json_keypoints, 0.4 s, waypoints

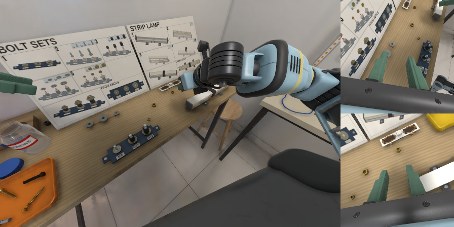R 565 -213 917, 71 6 -70, 7 -100 -1, 33. L 544 206 1030, 35 -64 -68, -87 -49 1, 35. Base. Head -20 48. Camera 226 -27 1179, 63 -23 -74, -34 -94 0
{"right": {"points": [480.2, -220.2, 1000.9, 563.5, -186.2, 917.1, 567.4, -239.4, 916.4]}, "left": {"points": [501.3, 283.8, 1111.3, 519.9, 192.8, 1030.4, 567.9, 220.0, 1029.6]}, "base": [0.0, 0.0, 0.000], "head": [-0.349, 0.839]}

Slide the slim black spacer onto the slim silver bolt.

{"right": {"points": [480.3, -220.4, 1000.8, 563.5, -186.3, 917.1, 567.5, -239.4, 916.4]}, "left": {"points": [600.9, 396.6, 1073.9, 593.7, 315.0, 982.1, 647.2, 328.2, 982.6]}, "base": [0.1, 0.0, 0.000]}
